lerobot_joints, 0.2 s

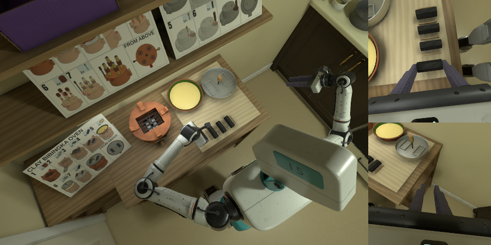R joints -14 54 55 112 -94 97 -26, 393 -493 193, 60 29 -74, 42 -91 -1, 26. L joints 72 42 -78 115 -96 74 -16, 403 62 71, 2 -37 -93, -100 -6 0, 74. Torso joints 384. Base. Camera 180 311 1229, 28 -16 -95, -51 -86 0
{"right_j1.pos": -14.3, "right_j2.pos": 53.6, "right_j3.pos": 55.4, "right_j4.pos": 111.6, "right_j5.pos": -94.2, "right_j6.pos": 96.6, "right_j7.pos": -26.4, "right_grip.pos": 21, "left_j1.pos": 72.2, "left_j2.pos": 42.4, "left_j3.pos": -78.3, "left_j4.pos": 115.4, "left_j5.pos": -96.1, "left_j6.pos": 73.9, "left_j7.pos": -16.3, "left_grip.pos": 58, "t1.pos": 383.9, "forward.pos": 0.0, "left.pos": 0.0, "turn_left.pos": 0.0}

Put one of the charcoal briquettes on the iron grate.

{"right_j1.pos": -14.3, "right_j2.pos": 53.6, "right_j3.pos": 55.4, "right_j4.pos": 111.5, "right_j5.pos": -94.2, "right_j6.pos": 96.6, "right_j7.pos": -26.4, "right_grip.pos": 21, "left_j1.pos": 75.6, "left_j2.pos": 45.4, "left_j3.pos": -74.9, "left_j4.pos": 111.2, "left_j5.pos": -89.2, "left_j6.pos": 77.8, "left_j7.pos": -23.7, "left_grip.pos": 50, "t1.pos": 383.9, "forward.pos": 0.0, "left.pos": 0.0, "turn_left.pos": 0.0}
